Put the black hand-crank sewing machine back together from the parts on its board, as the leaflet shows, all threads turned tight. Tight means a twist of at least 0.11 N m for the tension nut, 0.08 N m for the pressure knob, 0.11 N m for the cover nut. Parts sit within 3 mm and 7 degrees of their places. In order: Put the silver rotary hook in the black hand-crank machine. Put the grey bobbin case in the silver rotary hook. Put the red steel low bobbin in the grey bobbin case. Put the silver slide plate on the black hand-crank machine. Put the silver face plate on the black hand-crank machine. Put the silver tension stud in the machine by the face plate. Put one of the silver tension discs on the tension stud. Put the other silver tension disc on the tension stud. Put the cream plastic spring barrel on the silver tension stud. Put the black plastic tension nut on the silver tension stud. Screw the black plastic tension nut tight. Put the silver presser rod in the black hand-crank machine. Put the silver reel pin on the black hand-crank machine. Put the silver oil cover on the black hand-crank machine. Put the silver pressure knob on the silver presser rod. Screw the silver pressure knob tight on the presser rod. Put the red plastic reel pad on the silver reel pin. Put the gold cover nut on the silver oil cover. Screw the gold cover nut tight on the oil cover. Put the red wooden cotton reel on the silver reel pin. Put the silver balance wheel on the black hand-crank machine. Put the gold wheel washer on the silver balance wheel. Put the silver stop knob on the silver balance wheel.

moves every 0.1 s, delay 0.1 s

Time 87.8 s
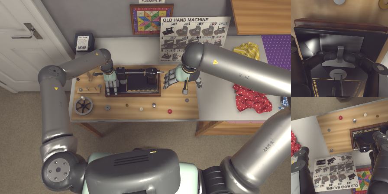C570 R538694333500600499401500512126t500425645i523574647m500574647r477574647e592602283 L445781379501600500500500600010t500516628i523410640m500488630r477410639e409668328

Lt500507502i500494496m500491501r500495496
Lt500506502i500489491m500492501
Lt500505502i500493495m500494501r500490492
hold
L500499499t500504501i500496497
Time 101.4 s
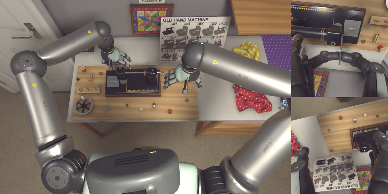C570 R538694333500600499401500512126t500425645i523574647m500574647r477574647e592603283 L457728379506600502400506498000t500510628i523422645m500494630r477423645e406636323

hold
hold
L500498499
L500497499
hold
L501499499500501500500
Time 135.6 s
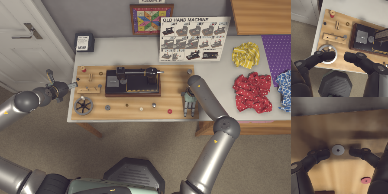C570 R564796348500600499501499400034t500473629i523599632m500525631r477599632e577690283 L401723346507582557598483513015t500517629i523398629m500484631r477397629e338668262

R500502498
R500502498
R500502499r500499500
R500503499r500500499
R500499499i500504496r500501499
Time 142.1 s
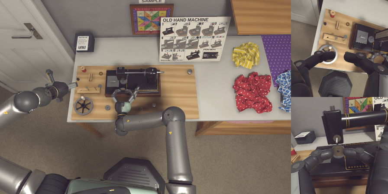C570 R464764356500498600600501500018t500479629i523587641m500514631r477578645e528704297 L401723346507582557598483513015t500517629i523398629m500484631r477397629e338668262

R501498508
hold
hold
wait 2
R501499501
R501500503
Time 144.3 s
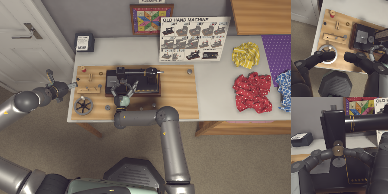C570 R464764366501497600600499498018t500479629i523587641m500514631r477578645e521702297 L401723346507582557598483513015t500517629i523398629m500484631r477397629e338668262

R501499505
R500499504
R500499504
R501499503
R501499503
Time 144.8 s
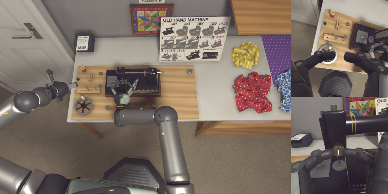C570 R464764369502497600600499498018t500479629i523587641m500514631r477578645e519701297 L401723346507582557598483513015t500517629i523398629m500484631r477397629e338668262

R501498502
R501498502
R501499501
R501499501
R501499501
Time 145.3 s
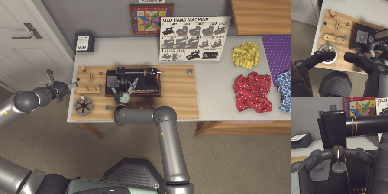C570 R464764370502497600600499498018t500479629i523587641m500514631r477578645e518700297 L401723346507582557598483513015t500517629i523398629m500484631r477397629e338668262

R501499502
hold
R501499499
hold
hold
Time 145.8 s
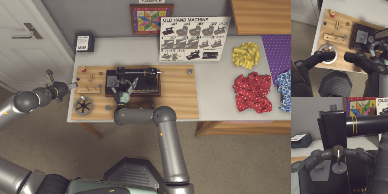C570 R464764371501497600600499499018t500479629i523587641m500515631r477578645e518700297 L401723346507582557598483513015t500517629i523398629m500484631r477397629e338668262

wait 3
Rt500504498m500494497
Rt500501499m500498499
Rt500499500i500501500m500501500
hold
Rt500498500m500502500
hold
Rt500496500m500505500r500503499
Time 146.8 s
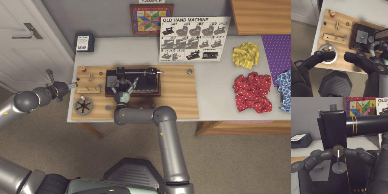C570 R464764371502497600600499498019t500479629i523587641m500516631r477578645e518700297 L401723346507582557598483513015t500517629i523398629m500484631r477397629e338668262

Rt500496500i500507496m500506500r500510495
Rt500498500i500511492r500516491
Ri500511492r500514492
Rt500501500i500509493r500511493
Ri500505495r500509494
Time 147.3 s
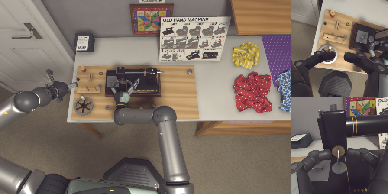C570 R464764371502497600600499498029t500475629i523597634m500522631r477591637e518700297 L401723346507582557598483513015t500517629i523398629m500484631r477397629e338668262

R501499497i500503497r500508494
R501499492i500502498
R501499486i500504496
R501498484i500504496r500501499
R502499484
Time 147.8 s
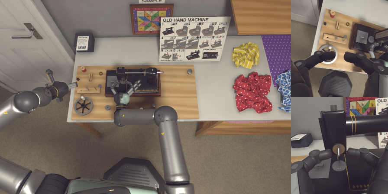C570 R464764368502497600600499498028t500476629i523599632m500522631r477602630e520701297 L401723346507582557598483513015t500517629i523398629m500484631r477397629e338668262

R502499484
R501499486
R500499492r500502498
hold
R501499499
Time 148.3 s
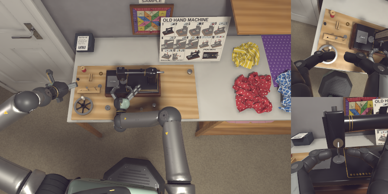C570 R464764361501497600600499499028t500476629i523599633m500522631r477601631e524704297 L401723346507582557598483513015t500517629i523398629m500484631r477397629e338668262

hold
hold
hold
hold
hold
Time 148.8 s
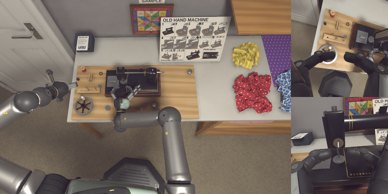C570 R464764361501497600600499498028t500476629i523599633m500522631r477601631e524704297 L401723346507582557598483513015t500517629i523398629m500484631r477397629e338668262

hold
hold
hold
hold
hold
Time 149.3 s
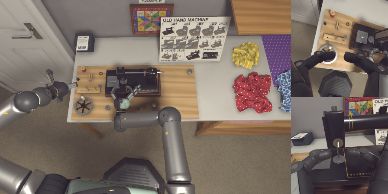C570 R464764361502497600600499498028t500476629i523599633m500522631r477601631e524704297 L401723346507582557598483513015t500517629i523398629m500484631r477397629e338668262

hold
hold
hold
hold
hold
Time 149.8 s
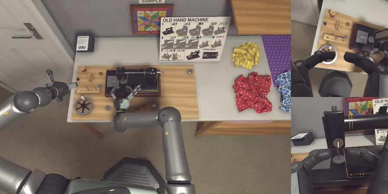C570 R464764361501497600600499498028t500476629i523599633m500522631r477601631e524704297 L401723346507582557598483513015t500517629i523398629m500484631r477397629e338668262

hold
hold
hold
hold
hold
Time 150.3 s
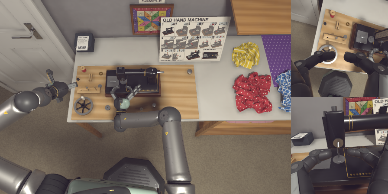C570 R464764361501497600600499498028t500476629i523599633m500522631r477601631e524704297 L401723346507582557598483513015t500517629i523398629m500484631r477397629e338668262

hold
hold
hold
hold
hold
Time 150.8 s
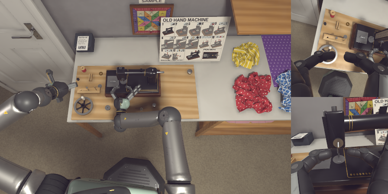C570 R464764361501497600600499498028t500476629i523599633m500522631r477601631e524704297 L401723346507582557598483513015t500517629i523398629m500484631r477397629e338668262

hold
hold
hold
hold
hold
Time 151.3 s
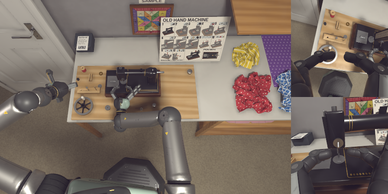C570 R464764361501497600600499498028t500476629i523599633m500522631r477601631e524704297 L401723346507582557598483513015t500517629i523398629m500484631r477397629e338668262

hold
hold
hold
hold
hold
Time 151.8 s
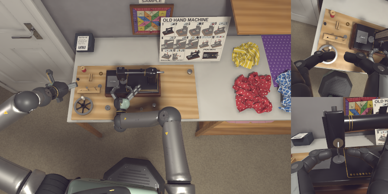C570 R464764361501497600600499498028t500476629i523599633m500522631r477601631e524704297 L401723346507582557598483513015t500517629i523398629m500484631r477397629e338668262

hold
hold
hold
hold
hold
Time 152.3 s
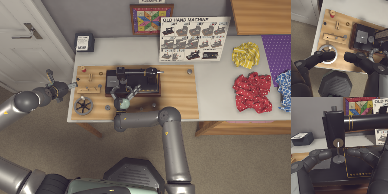C570 R464764361501497600600499498028t500476629i523599633m500522631r477601631e524704297 L401723346507582557598483513015t500517629i523398629m500484631r477397629e338668262

hold
hold
hold
hold
hold
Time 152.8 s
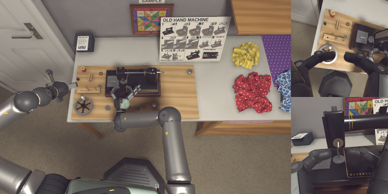C570 R464764361501497600600499498028t500476629i523599633m500522631r477601631e524704297 L401723346507582557598483513015t500517629i523398629m500484631r477397629e338668262

hold
hold
hold
hold
hold
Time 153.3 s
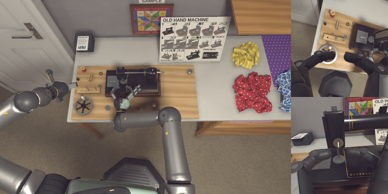C570 R464764361501497600600499498028t500476629i523599633m500522631r477601631e524704297 L401723346507582557598483513015t500517629i523398629m500484631r477397629e338668262

hold
hold
hold
hold
hold
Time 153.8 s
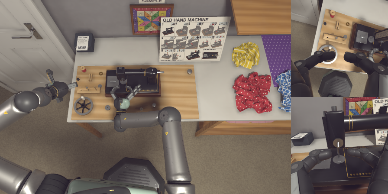C570 R464764361501497600600499498028t500476629i523599633m500522631r477601631e524704297 L401723346507582557598483513015t500517629i523398629m500484631r477397629e338668262

hold
hold
hold
hold
hold
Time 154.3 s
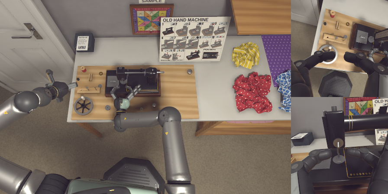C570 R464764361501497600600499498028t500476629i523599633m500522631r477601631e524704297 L401723346507582557598483513015t500517629i523398629m500484631r477397629e338668262

hold
hold
hold
R513494493497500501500 L505507502497495498500t500504500m500496500
R526488488494500502500 L510516505493490495500t500507500m500493500
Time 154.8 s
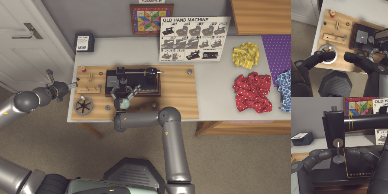C570 R464764361501498600600499499028t500476629i523599633m500522631r477601631e527703297 L401723346507582556597483514015t500517629i523398629m500484631r477397629e339667263

R540482485489499503500 L515525509489484493500t500510501m500490500
R548479482485497504500 L518531511486479492500t500512501m500489500
R555475482483496504500 L519537512485476492500t500512502m500488502
R555475483481495504500 L518538512485476493500t500513506m500488506
R555474482479495503500e564437463 L516539513485475494500t500513510m500490509e536501539
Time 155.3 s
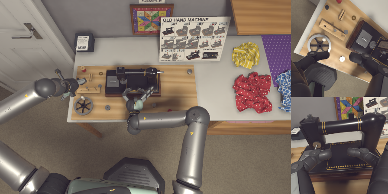C570 R485755353498519598600505501028t500476629i523599633m500522631r477601631e555693293 L408738351502592539585478547040t500529630i523398629m500472631r477397629e350663277

R555473481479496501500e565443451 L517540513485474495500t500511513m500489513
R554475480479499500500e556458448 L521541514486474496500m500493509
R555473480479502499500e546466448 L523544515485474496500
R554474480481506500500e534474453 L524545516485474497500t500502502
R553474480483510500500 L522544515486475499500
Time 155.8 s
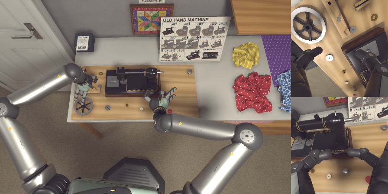C570 R514743343493554584600509503028t500476629i523599633m500522631r477601631e586667268 L418761359499599511550491586070t500544644i523398629m500457645r477397629e372669298

R554473479483512501500 L516539510489478501500t500499499
R552472479484512502500 L508531505492483502500
R548473477485511502500 L503525501496491501500t500499499
R541476478486509501500e512493471 L500519499
R531480483489506500500 L498511499
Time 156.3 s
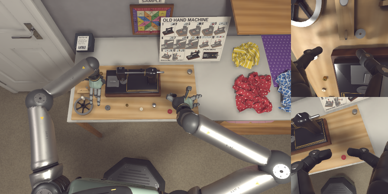C570 R542729331504576565598510481028t500476629i523599633m500522631r477601631e599660245 L426781364498600491517509598070t500544644i523398629m500457645r477397629e392683309

R519486488493503500500 L499503499500500500500
R509493494496502500500
hold
R500499500 L499499500
hold
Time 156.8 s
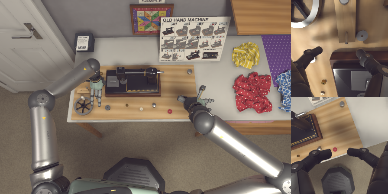C570 R552724326507583555596509474028t500476629i523599633m500522631r477601631e602659238 L426784364498600491517509598070t500544644i523398629m500457645r477397629e393685310

hold
hold
R499499499
L499499498
hold
hold
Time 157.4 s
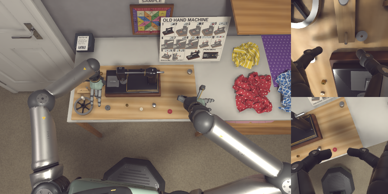C570 R552724326508583555596508474028t500476629i523599633m500522631r477601631e602659239 L426783364498600491517509598070t500544644i523398629m500457645r477397629e393685310

hold
L499500499
R499499499 L499503500
L500505500
L500505500
L499504500
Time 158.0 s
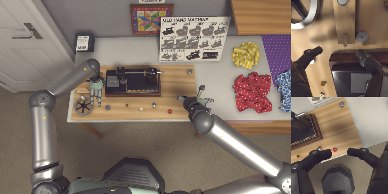C570 R552724326508583555596508474028t500476629i523599633m500522631r477601631e602659239 L426785364498600491517509598070t500544644i523398629m500457645r477397629e393686310

L499504500
L500505499
L500505498
L499505498500500499500
L499504499
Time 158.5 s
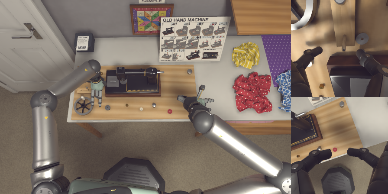C570 R552724326508583555596508474028t500476629i523599633m500522631r477601631e602659239 L426788364498600491517509598070t500544644i523398629m500457645r477397629e394688310

L499503499
L500502499
L500502499
L500502499
L499502499
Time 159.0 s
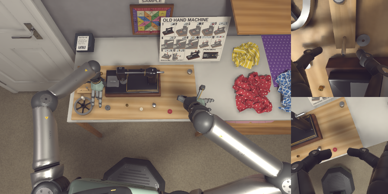C570 R552724326508583555596508474028t500476629i523599633m500522631r477601631e602659239 L426790364498600491517509598070t500544644i523398629m500457645r477397629e394689310

L499502499
L499499499
Lt500501501
hold
hold
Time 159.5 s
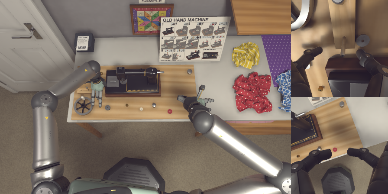C570 R552724326508583555596508474028t500476629i523599633m500522631r477601631e602659239 L426790365499600491517509598070t500544644i523398629m500457645r477397629e394689310

Lt500501500
hold
hold
hold
L496500499
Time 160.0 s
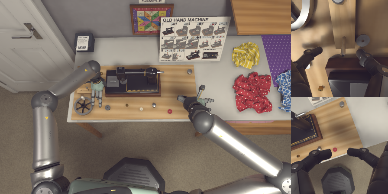C570 R552724326508583555596508474028t500476629i523599633m500522631r477601631e602659239 L426790365498600491517509598070t500545644i523398629m500457645r477397629e394689310

L492500500
L490500501t500501500
L490500501
L490500501
L489500501
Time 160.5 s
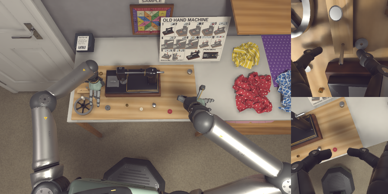C570 R552724326508583555596508474028t500476629i523599633m500522631r477601631e602659239 L422790365499600491517509598070t500545644i523398629m500457645r477397629e393689310

L490500501
L491500501
L494500500
hold
hold
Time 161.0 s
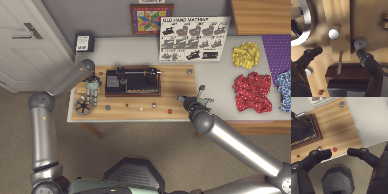C570 R552724326508583555596508474028t500476629i523599633m500522631r477601631e602659239 L418790366499600491517509598071t500545644i523398629m500457645r477397629e391690310

hold
hold
hold
hold
hold
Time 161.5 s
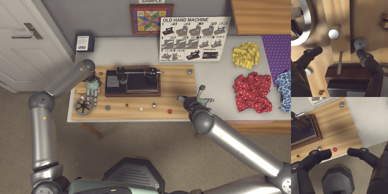C570 R552724326508583555596508474028t500476629i523599633m500522631r477601631e602659239 L418790366499600491517509598071t500545644i523398629m500457645r477397629e391689310

hold
hold
hold
Lt500499500
hold
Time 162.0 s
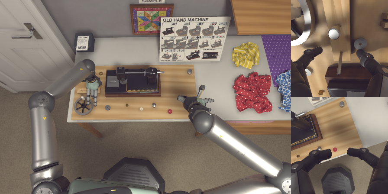C570 R552724326508583555596508474028t500476629i523599633m500522631r477601631e602659239 L418790366499600491517509598071t500545644i523398629m500457645r477397629e391689310

hold
hold
L499499499
L499492499t500496495m500504495
L499485499t500493490m500507490
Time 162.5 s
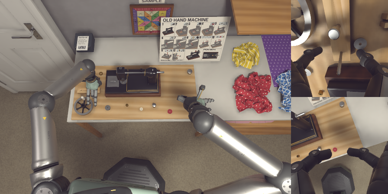C570 R552724326508583555596508474028t500476629i523599633m500522631r477601631e602659239 L418790366498600491517509598070t500545644i523398629m500457645r477397629e391689310

L500478499t500490486m500510486
L500476498t500489489m500510490
L500473498m500510495
L499473499500502500500m500503498
L499480501500511500500t500497499m500503499
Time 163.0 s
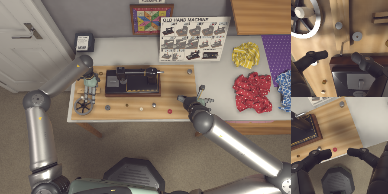C570 R552724326508583555596508474028t500476629i523599633m500522631r477601631e602659239 L418777366499600491517509598041t500531629i523398629m500472631r477397629e390683309

L498490501501520499500t500497500m500502499
L498496504501528498500t500506506i500500501m500504499r500501501
L496498506501533497500t500498501m500502500r500500501
L496500508502535498500
L496502508502535498500
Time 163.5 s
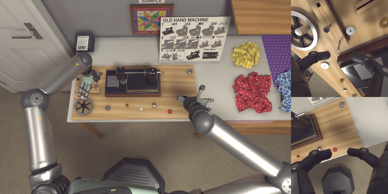C570 R552724326508583555596508474028t500476629i523599633m500522631r477601631e602659239 L417773369498600494560506580037t500530631i523398630m500475630r477397629e391678308

L496501508501536497500i500498498e504502501
L496500508501535497500r500499499e502508502
L496500508502535498500e503506502
L497500508502534498500e504505502
L498500508502534498500r500498498e506506503
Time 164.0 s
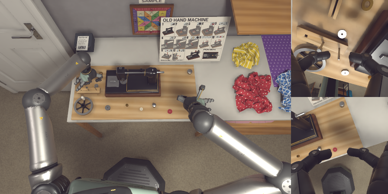C570 R552724326508583555596508474028t500476629i523599633m500522631r477601631e602659239 L415774374499600498596502526034t500527629i523399631m500475630r477399631e392679308

L499503506502531499500e505508503
L499509504502523499500e504509503
L499515501501514499500e504510503
L499517498501507500500e503512503
L500515498e502510502
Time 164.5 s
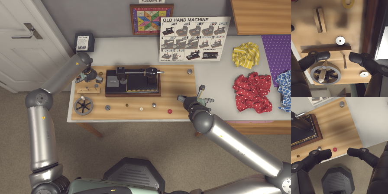C570 R552724326508583555596508474028t500476629i523599633m500522631r477601631e602659239 L415779377500600500599500484034t500527629i523399631m500475630r477399631e392682309

L500510498e504508502
hold
hold
L499498499
hold
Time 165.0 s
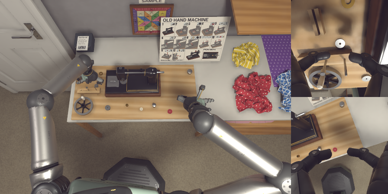C570 R552724326508583555596508474028t500476629i523599633m500522631r477601631e602659239 L415783377500600501599500483034t500527629i523399631m500475630r477399631e392684310

hold
L500501499
L500503498
L499504498
L499504499
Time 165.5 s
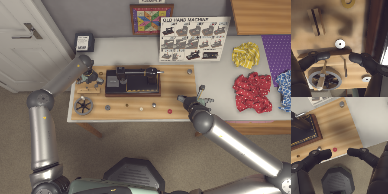C570 R552724326508583555596508474028t500476629i523599633m500522631r477601631e602659239 L415784377500600501599500483034t500527629i523399631m500475630r477399631e392685310

L499505499
L500505498
L500505498
L500504498
L500504499
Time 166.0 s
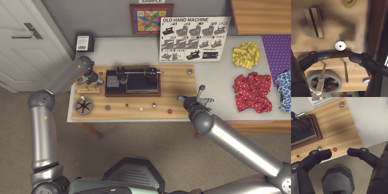C570 R552724326508583555596508474028t500476629i523599633m500522631r477601631e602659239 L415787377500600501599500483034t500527629i523399631m500475630r477399631e392686310

L500504499
L499505499
L499505498
L499505498
L500505498
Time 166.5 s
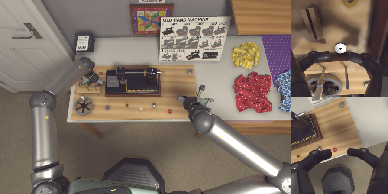C570 R552724326508583555596508474028t500476629i523599633m500522631r477601631e602659239 L415790377500600501599500483034t500527629i523399631m500475630r477399631e393688310

L500504499
L500504499
L499505499
L499505499
L500504499
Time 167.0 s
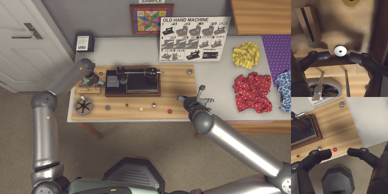C570 R552724326508583555596508474028t500476629i523599633m500522631r477601631e602659239 L415793377500600501599500483034t500527629i523399631m500475630r477399631e393690310

L500503498
L499502498
L499502498
L499502499
L500502499
